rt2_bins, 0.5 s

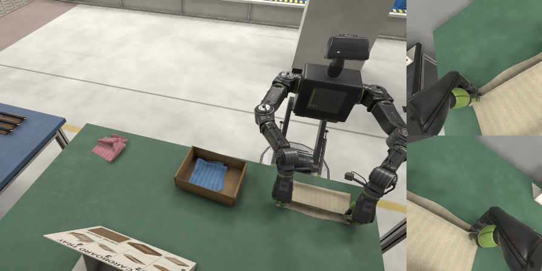R 678 -123 25, -21 16 -96, 98 0 -21, 0, tips 14 41 125, 20 51 126, 4 49 127, -13 47 122, -28 49 109. L 676 116 24, -21 -15 -97, -98 1 21, 0, tips 16 -45 125, 24 -53 127, 4 -49 127, -12 -47 122, -28 -49 109. Base. Camera 1294 -276 1014, -64 -22 -73, -31 95 -2

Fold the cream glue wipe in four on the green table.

0 128 128 128 128 128 128 151 127 96 134 129 156 132 128 153 130 128 146 128 127 148 128 128 128 128 128 128 128 153 127 165 133 129 99 131 128 103 129 128 108 128 128 108 128 128 128 128
